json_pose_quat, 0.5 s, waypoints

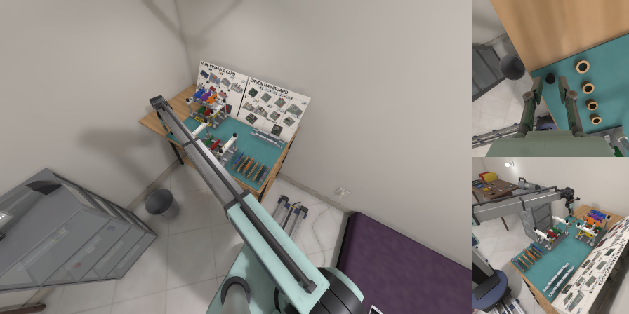R 404 1010 56, 5 15 -99, 94 -33 0, 30. Base. Camera 15 210 826, 47 32 -82, 56 -83 0
{"arm": {"position": [0.404, 1.010, 0.056], "rotation": [0.044, -0.814, -0.576, -0.064], "gripper": 0.030}, "base": [0.000, 0.000, 0.000]}

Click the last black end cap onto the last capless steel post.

{"arm": {"position": [0.404, 1.010, 0.030]}}
